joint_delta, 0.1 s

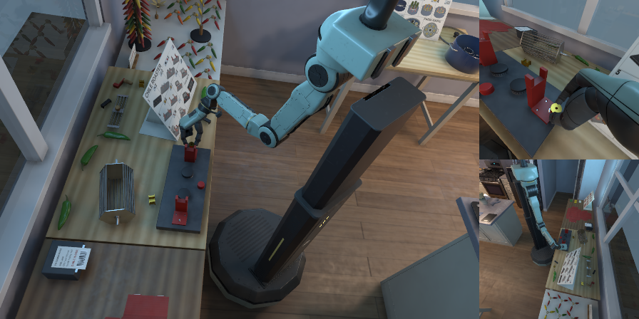R joints -4 9 78 43 -86 -57, 471 189 79, -34 16 -93, 41 91 0, 11, tips 21 34 149, 21 73 150, 8 54 76, -14 52 67. Torso joints 824. Base. Camera -301 766 1352, 37 -45 -81, -62 -77 15

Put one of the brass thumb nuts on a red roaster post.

R500500502499500501489t501509498i501490497m500500500r500500499 B500500500
